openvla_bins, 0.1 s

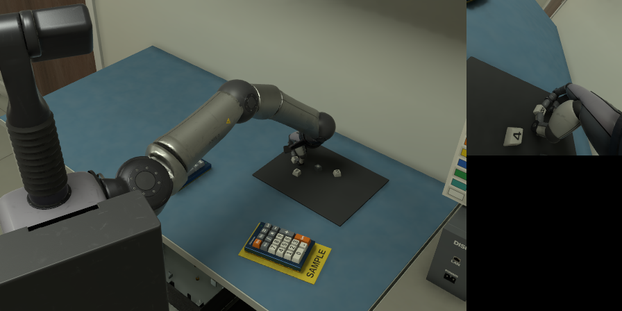R 171 12 1558, -1 78 62, -29 -60 75, 6, tips 15 26 90, 15 51 91, 6 37 62, -8 34 55. Base. Camera 1787, 1 -78 -62

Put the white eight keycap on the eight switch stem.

128 127 127 128 128 128 6 128 129 128 128 128 128 128 128 128 128 128 127 128 128 128
